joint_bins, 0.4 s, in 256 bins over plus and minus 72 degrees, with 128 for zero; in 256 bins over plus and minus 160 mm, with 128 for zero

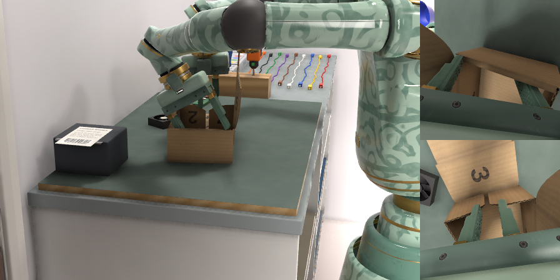R joints 98 28 -89 95 125 -110 13, 507 -108 92, -7 0 -100, -100 1 7, 27. L joints 105 14 -108 69 159 -118 -5, 492 102 81, -49 7 -87, 86 -9 -50, 82. Torso joints 233. Base. Camera 380 1358 478, 8 -95 -31, -100 -9 1

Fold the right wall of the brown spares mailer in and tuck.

132 131 132 127 134 120 112 159 142 141 131 162 95 156 140 158 129 128 128 128
